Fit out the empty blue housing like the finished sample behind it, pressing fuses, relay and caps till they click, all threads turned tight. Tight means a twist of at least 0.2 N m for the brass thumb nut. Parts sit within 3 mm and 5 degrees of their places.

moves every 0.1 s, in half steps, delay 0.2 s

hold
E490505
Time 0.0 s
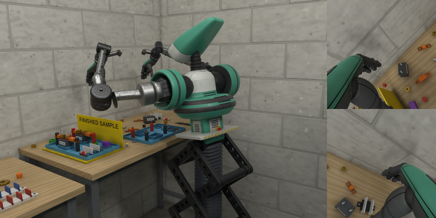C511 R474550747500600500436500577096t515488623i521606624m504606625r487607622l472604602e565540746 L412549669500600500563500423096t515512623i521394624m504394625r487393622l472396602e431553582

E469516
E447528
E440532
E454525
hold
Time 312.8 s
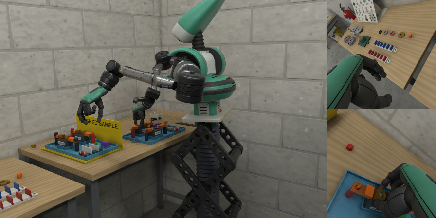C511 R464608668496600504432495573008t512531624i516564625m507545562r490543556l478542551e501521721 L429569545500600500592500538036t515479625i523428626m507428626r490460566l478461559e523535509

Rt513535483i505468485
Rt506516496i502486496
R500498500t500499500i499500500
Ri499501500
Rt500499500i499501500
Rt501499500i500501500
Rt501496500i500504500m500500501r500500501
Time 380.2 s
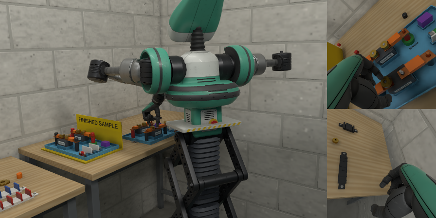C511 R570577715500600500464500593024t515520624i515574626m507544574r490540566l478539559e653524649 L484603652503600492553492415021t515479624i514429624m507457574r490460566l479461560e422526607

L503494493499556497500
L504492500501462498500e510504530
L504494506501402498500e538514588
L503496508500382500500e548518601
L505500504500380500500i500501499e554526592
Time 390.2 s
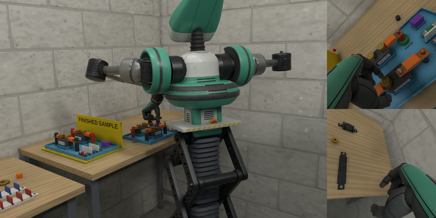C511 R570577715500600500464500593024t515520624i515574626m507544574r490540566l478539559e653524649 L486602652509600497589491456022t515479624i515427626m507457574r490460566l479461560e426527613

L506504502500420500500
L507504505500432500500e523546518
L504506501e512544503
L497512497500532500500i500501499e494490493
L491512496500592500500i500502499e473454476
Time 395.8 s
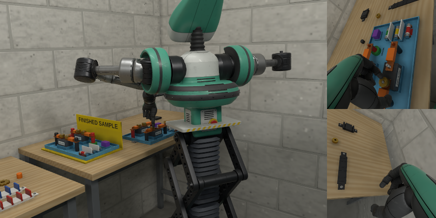C511 R570577715500600500464500593024t515520624i515574626m507544574r490540566l478539559e653524649 L485602650499600490504490401024t515481624i515426625m507457574r490460566l479461560e415524589

hold
L498496506502492501500t500499500i500501500
L493492512506482502500t501495500i501505500m500500499r500500499l500500499
L489490517508472501500t500499500i500501500m499500500r499500500l500501500
L486488520510466502500r500500501l500501500
L483488528512464503500r500500501l500500501e507500526
L478490534510466502500l500499500e509498527
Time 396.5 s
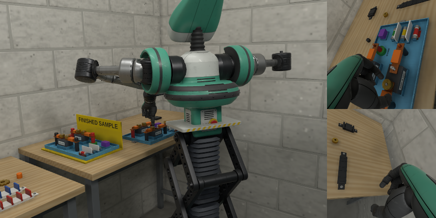C511 R570577715500600500464500593024t515520624i515574626m507544574r490540566l478539559e653524649 L483600653500600495519495402021t515478624i515428625m506457574r490460566l479461559e416525592

L465494527506474502500e503498508
L453500516502482501500e495498481
L432504514502482501500
L413502517502478501500
L400504518500476500500
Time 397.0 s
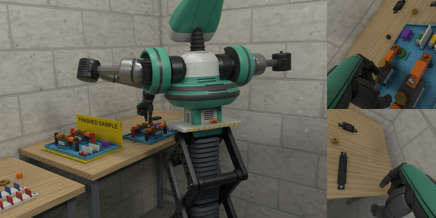C511 R570577715500600500464500593024t515520624i515574626m507544574r490540566l478539559e653524649 L474599660499600501542501409023t515479624i515427625m506457574r490460566l479461560e416524591

L395506521500474500500
L392516522500474500500e494498465
L395526521499474502500
L398534519499474502500
L402542519502476501500
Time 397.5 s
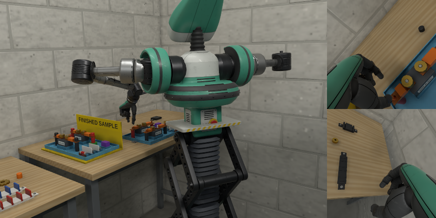C511 R570577715500600500464500593024t515520624i515574626m507544574r490540566l478539559e653524649 L447601665499600501562501421023t515479624i515427625m506457574r490460566l479461560e414525580

L409544518502478501500
L421540516502480501500
L441530513500484500500
L460520508500488500500
L480510503
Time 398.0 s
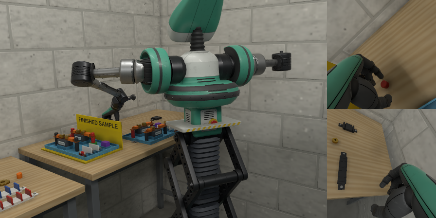C511 R570577715500600500464500593024t515520624i515574626m507544574r490540566l478539559e653524649 L422613670499600501577501436023t515479624i515427625m506457574r490460566l479461560e414528581

L493502501
hold
hold
L500500500t500498500i500502500
L501504498t500497500i500504500m501500499r500500499
L501508498t500499500i500502500m501500500e500496504
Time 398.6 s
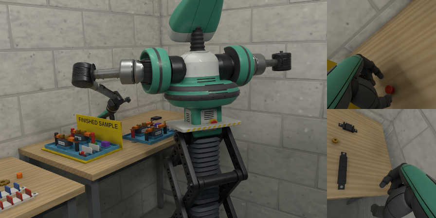C511 R570577715500600500464500593024t515520624i515574626m507544574r490540566l478539559e653524649 L420614671499600501579501439021t515479624i515428625m506457574r490460566l479461560e414529582

L501510498499500502500t500497500i500503500
L501510498t500500501i499500500
L501512498
L499510497t500501500i500499500r500500501
L499510497
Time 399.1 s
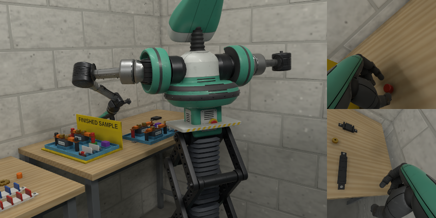C511 R570577715500600500464500593024t515520624i515574626m507544574r490540566l478539559e653524649 L420616671498600500579501439019t515477625i515430625m507457574r490460566l478461560e414529583

L499510497502498501500
L501510498
L501510498500500500500
L500510500
L500510500
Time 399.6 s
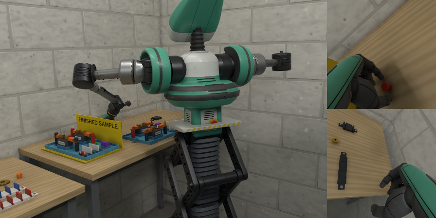C511 R570577715500600500464500593024t515520624i515574626m507544574r490540566l478539559e653524649 L420619670498600501579502439019t515477624i515429625m507457574r490460566l478461560e414530584

L500510500
L500508500
L500500500
hold
L500500500
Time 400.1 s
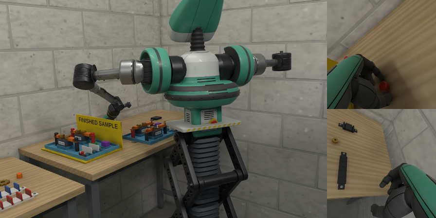C511 R570577715500600500464500593024t515520624i515574626m507544574r490540566l478539559e653524649 L420621670498600501579502439019t515477624i515429625m507457574r490460566l478461560e414530584

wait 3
Lt501499500i500501500
Lt500495500i500505500
hold
Lt500495500i500505500
Lt500496500i500505500
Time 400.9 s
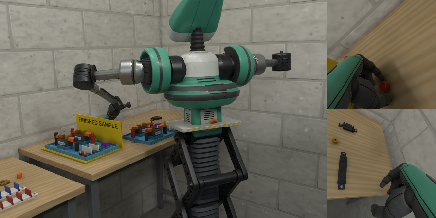C511 R570577715500600500464500593024t515520624i515574626m507544574r490540566l478539559e653524649 L420621670498600501579502439014t515474624i515433625m507457574r490460566l478461560e414530584

Lt500496500i500505500
Lt500496500i500505500
Lt500495500i500506500
Lt500499500i500502500
L500500500t500492498i501508498m500500499r500500498l500500499
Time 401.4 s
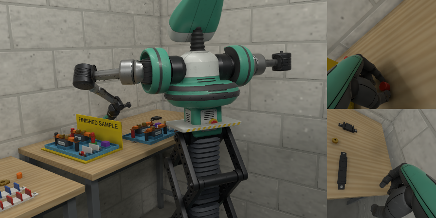C511 R570577715500600500464500593024t515520624i515574626m507544574r490540566l478539559e653524649 L420621670498600501579502439008t515471625i515439626m507457574r490460566l478461560e414530584

Lt501486496i502514495m500500497r500500497l501500497
Lt502482494i503517493r500500497
Lm500500497r500500497l501499497
Lt502481494i503517494m500500497r500500497
Lm500500497r500500497l500500498
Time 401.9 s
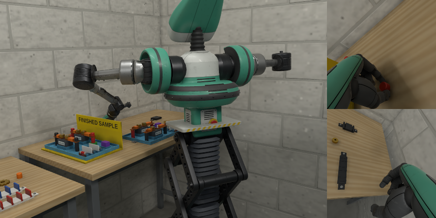C511 R570577715500600500464500593024t515520624i515574626m507544574r490540566l478539559e653524649 L420621670498600501579502439006t515469624i516440625m507457571r490460563l479460557e414530584

Li503518494m500500497r500500497l500500498
hold
Li503518493m500500497r500499497l500499498
hold
L505486498m500500497l500499498
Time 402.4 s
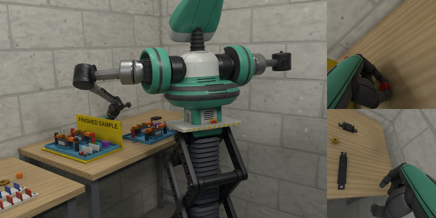C511 R570577715500600500464500593024t515520624i515574626m507544574r490540566l478539559e653524649 L420621670498600501579502439006t515469624i516440626m507456567r490460559l479460553e414530584

L510470496m500500497r500499499l500499498
L529452492
L550442488m500499498r499499499
L566436481
L573432479
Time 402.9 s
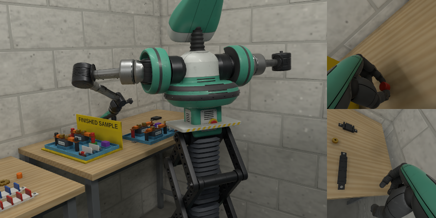C511 R570577715500600500464500593024t515520624i515574626m507544574r490540566l478539559e653524649 L426612669498600501579502439006t515469624i516440626m507456563r490459557l478458551e414528581

L577432479r500498499e500480504
L580436478e500478511
L581460476e505488526
L578492477e508498540
L565514483
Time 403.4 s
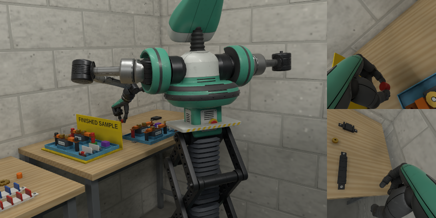C511 R570577715500600500464500593024t515520624i515574626m507544574r490540566l478539559e653524649 L448596662498600501579503439006t515469624i516440626m507455562r490457556l478458551e414524583

L544522487
L523514492
L508506497
hold
L500500500
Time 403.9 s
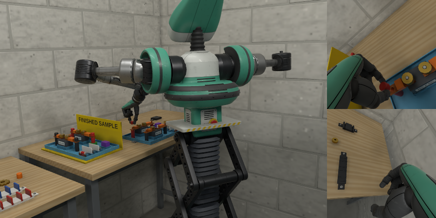C511 R570577715500600500464500593024t515520624i515574626m507544574r490540566l478539559e653524649 L456600660498600501579502439006t515469624i516440626m507455562r490457556l478458551e415526589

hold
L500502500
L500504500
L500506500
L498508499
L498508499
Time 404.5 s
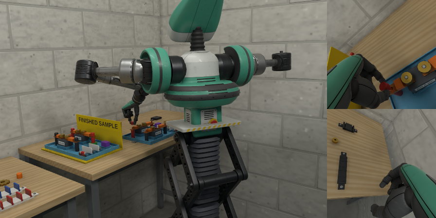C511 R570577715500600500464500593024t515520624i515574626m507544574r490540566l478539559e653524649 L456600660498600501579502439006t515469624i516440626m507455562r490457556l478458551e415526590

L498508499
L500506500
L500506500
L500506500
L500506500
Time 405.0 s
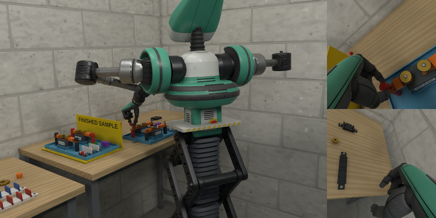C511 R570577715500600500464500593024t515520624i515574626m507544574r490540566l478539559e653524649 L456603660498600501579502439006t515469624i516440626m507455562r490457556l478458551e415527590

L500504500
L500504500
L500506500
L501508498
L501508498
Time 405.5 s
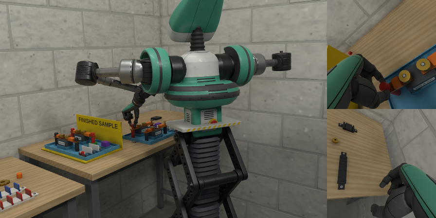C511 R570577715500600500464500593024t515520624i515574626m507544574r490540566l478539559e653524649 L456604660498600501579502439006t515469624i516440626m507455562r490457556l478458551e416527590

L501508498
L501508498
L500508500
hold
hold
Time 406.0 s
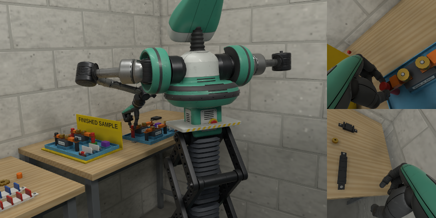C511 R570577715500600500464500593024t515520624i515574626m507544574r490540566l478539559e653524649 L456606660498600501579502439006t515469624i516440626m507455562r490457556l478458551e416528591

Lt503483495i503516494
Lt501493498i501507498
Lt500501500i499500500
Li500499500
Lt500502500i500499500
Lt500502500i500498500
Lt500504500i500497500
Li500494500m500501505r500502504l500502504
Lt500501500i500496500m500501504r500501503l500501503
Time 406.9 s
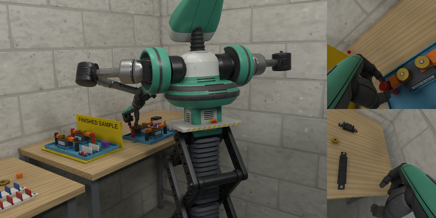C511 R570577715500600500464500593024t515520624i515574626m507544574r490540566l478539559e653524649 L456606660498600501579502439012t515473625i515437626m507455562r490457556l478458551e416529591

Lm499501509r500502506l501502506
Lm499500506l500500503
Lm499500505r500500504l500500503
Lm500500502r500500502l500500502
L501492498m500500502r500500502
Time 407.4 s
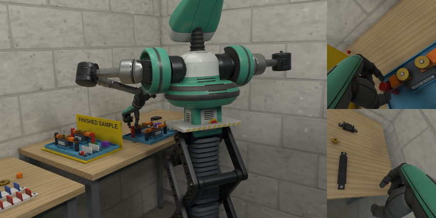C511 R570577715500600500464500593024t515520624i515574626m507544574r490540566l478539559e653524649 L456606660498600501579502439014t515474625i516433626m506457571r490459562l478460557e416529591

L503482499r500500502
L503476499r500500502l501500501
L501476498m500500501r500501501
L501484498r500501501
Ll500501501
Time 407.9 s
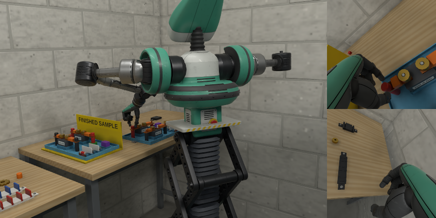C511 R570577715500600500464500593024t515520624i515574626m507544574r490540566l478539559e653524649 L456602659498600501579502439014t515474625i516433626m506457574r490459566l479460559e415527590

hold
hold
L499498502t500495500i500506500
Lt500494500i500507500e499492502
Li500507500
L500500500t500495500i501508500
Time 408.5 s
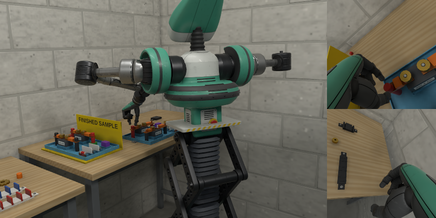C511 R570577715500600500464500593024t515520624i515574626m507544574r490540566l478539559e653524649 L456601659498600501579502439010t515471625i516435626m506457574r490460566l479461560e415526590

Lt500495500i501507500
Lt500495500i501508499
Lt500495500
Lt500495500i500504499
L500504500t500495500
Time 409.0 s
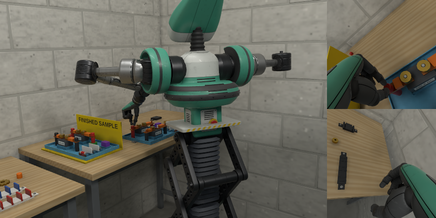C511 R570577715500600500464500593024t515520624i515574626m507544574r490540566l478539559e653524649 L456601659498600501579502439000t515464625i517447626m506457574r490460566l479461560e415526590

L500510500t500497499
L498514499t500493498i501507498m500500499r500500499l500500499
L498514499t500494498i501507498m500500497r500500497l501500497
L499520497t501492497i502508497
L501524498m500500497r500500497l501500497
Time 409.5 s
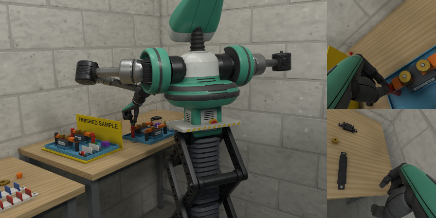C511 R570577715500600500464500593024t515520624i515574626m507544574r490540566l478539559e653524649 L456603660498600502579503439000t515461625i517449625m506457573r490460565l479461559e416527590

L499524497i501508497m500500497r500499497l500499498
L499524497497500497500
Lm500499498l500499499
hold
L501520496i501507498
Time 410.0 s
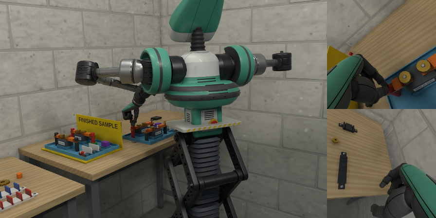C511 R570577715500600500464500593024t515520624i515574626m507544574r490540566l478539559e653524649 L456603660498600503579503439000t514461624i517450625m506456568r490459561l479460555e415527590

L501508498498500499500t501497499i500501500m500500501r500500501l500500501
L498494499t501508500i499489501m500501504r500500502l500501502
L488480502501500498500t500516500i498481500m500500506l500501504
L474468505501502498500t500515500i498481500m500500505r500500502
L450468508500506500500r500500502
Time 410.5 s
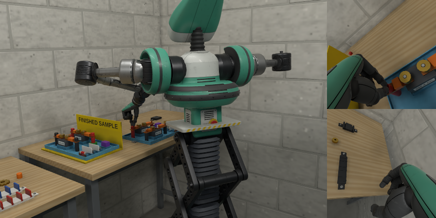C511 R570577716500600500464500593024t515520624i515574626m507544574r490540566l478539559e653524649 L454600660499600502579502439009t515471624i515437626m506456573r490459563l478461558e415527588

L425472511500508500500r500500502e490482438
L408472515500508500500i500499500r500500502
L401472516500510500500
L398472518500510500500
L397472515500510500500
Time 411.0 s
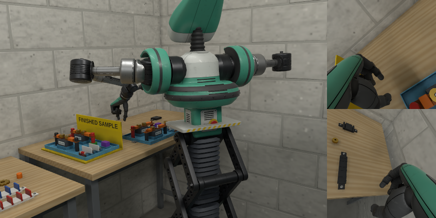C511 R570577715500600500464500593024t515520624i515574626m507544574r490540566l478539559e653524649 L433593664499600502574502433019t515477624i515429626m506456574r490459566l478461559e413524573

L399470516500510500500
L399470516499510502500
L399472516501510503500
L399472516502508501500
L399472516500508500500
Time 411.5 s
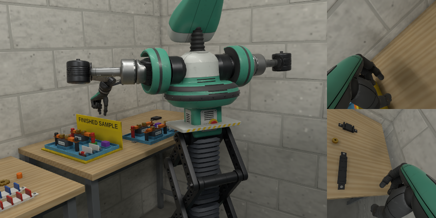C511 R570577715500600500464500593024t515520624i515574626m507544574r490540566l478539559e653524649 L406586668500600501568501427019t515477624i515429626m506456574r490459566l478461559e413524565

L399472516499510502500e497488512
L399472516499510502500e498486521
L399474516499510502500e500488528
L401490516500510500500e500496537
L405512516502510501500e500500543
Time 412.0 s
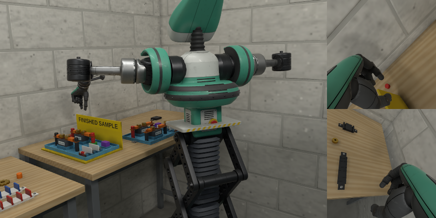C511 R570577715500600500464500593024t515520624i515574626m507544574r490540566l478539559e653524649 L379579672500600500561500421019t515477624i515429626m506456574r490459566l478461559e413522569

L425550511501506503500e501510541
L448580505499504502500e502522538
L469600503e504526538
L482602502499502502500
L492596499
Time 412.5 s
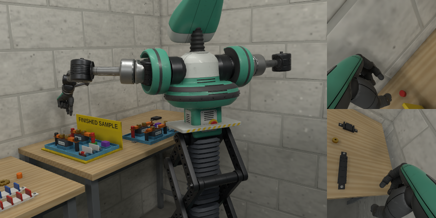C511 R570577715500600500464500593024t515520624i515574626m507544574r490540566l478539559e653524649 L364595675501600500557500418019t515477624i515429626m506456574r490459566l478461559e414525580

L500590496
L501566498
L502546501
L500524500
hold
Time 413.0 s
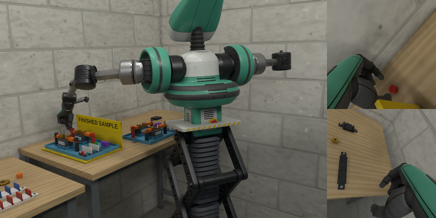C511 R570577715500600500464500593024t515520624i515574626m507544574r490540566l478539559e653523649 L364613675500600500557500418019t515477624i515429626m506456574r490459566l478461559e415532586

hold
hold
L502502501
L502506501
L502510501502500501500
L503510499
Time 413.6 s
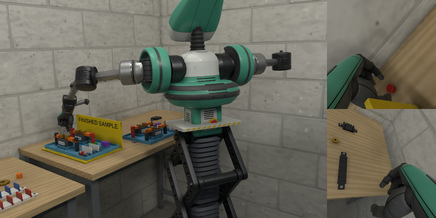C511 R570577715500600500464500593024t515520624i515574626m507544574r490540566l478539559e653523649 L364615675500600500557500418019t515477624i515429626m506456574r490459566l478461559e415533587

L503510499
L503508499
L502510501
L502510501
L502510501
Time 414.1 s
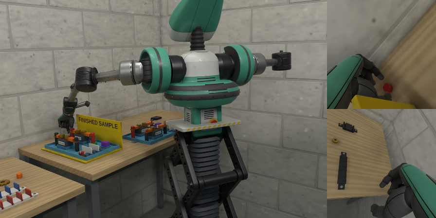C511 R570577715500600500464500593024t515520624i515574626m507544574r490540566l478539559e653523649 L364618675500600501557501418019t515477624i515429626m506456574r490459566l478461559e416534587

L501510498499500502500
L498510499
L500510500
L500510500
L500510500
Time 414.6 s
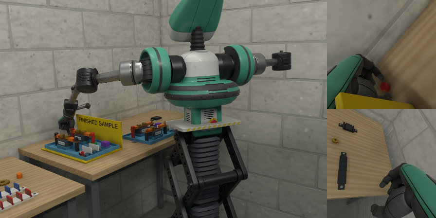C511 R570577715500600500464500593024t515520624i515574626m507544574r490540566l478539559e653523649 L364620675499600500557501418019t515477624i515429626m506456574r490459566l478461559e416535588

L500506500
L501500498
Lt501500500
hold
hold
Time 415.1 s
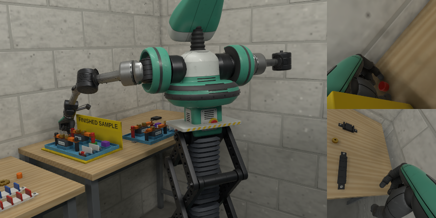C511 R570577715500600500464500593024t515520624i515574626m507544574r490540566l478539559e653523649 L364621675499600500557501418019t515477624i515430626m506456574r490459566l478461559e416536588

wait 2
Lt500496500i500506500
hold
Lt500496500i500507500
L500500500t500496500i501507499
Lt500496500i501507499
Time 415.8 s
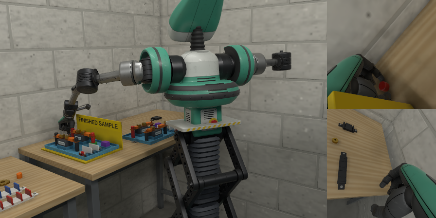C511 R570577715500600500464500593024t515520624i515574626m507544574r490540566l478539559e653523649 L364621675499600501557501418013t515474624i515435626m506456574r490459566l478461559e416536588

Lt500496500i501506500
Lt500501500i500501500
Lt500494498i500505498m500500499
Lt501488497i501511496m500500497r500500497l501500498
Lt502482495i503515494
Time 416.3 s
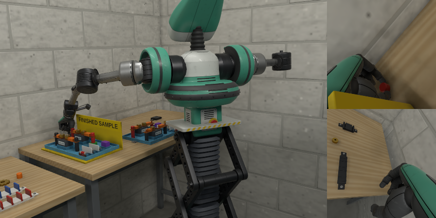C511 R570577715500600500464500593024t515520624i515574626m507544574r490540566l478539559e653523649 L364621675499600500557501418008t515471624i516441625m506456574r490459566l478461559e416536588

L500498500m500500497l501499497
Lt502483495i503516494m500500497r500500497
Lm500500497l500500498
Lm500500497r500500497l500500498
Lm500500497r500500497l500500498
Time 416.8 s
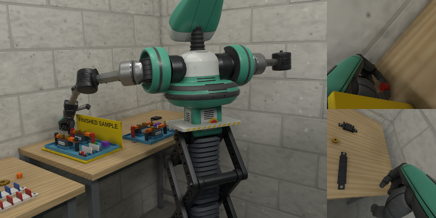C511 R570577715500600500464500593024t515520624i515574626m507544574r490540566l478539559e653523649 L364621675499600500557501418006t515470624i517441625m506456569r490459561l479460556e416536588

hold
L500492500m500500497r499499497l500499498
L500472500
L500446500m500500497l500499498
L500420500
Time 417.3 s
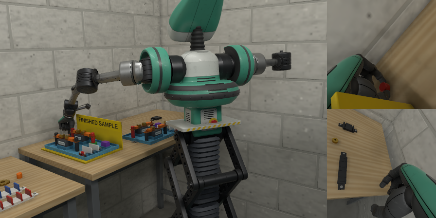C511 R570577715500600500464500593024t515520624i515574626m507544574r490540566l478539559e653523649 L364619675499600500557501418007t515470624i517441625m506456565r490459557l478459552e416535587

L500404500m500499498r500499499l500499499
L500392500
L502388501
L502388501e498462478
L518402503501500498500
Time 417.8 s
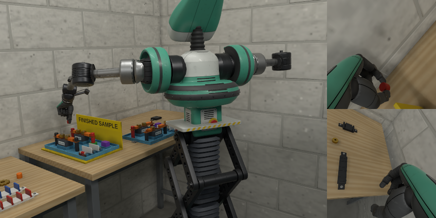C511 R570577715500600500464500593024t515520624i515574626m507544574r490540566l478539559e653523649 L364593675498600501557502418007t515470624i517441625m506455563r490458556l478458551e414526579

L555434509501496498500
L587472513498494499500
L605498516498492499500
L612512517501492498500
L612518517501492498500t503483495i501515495r500499499
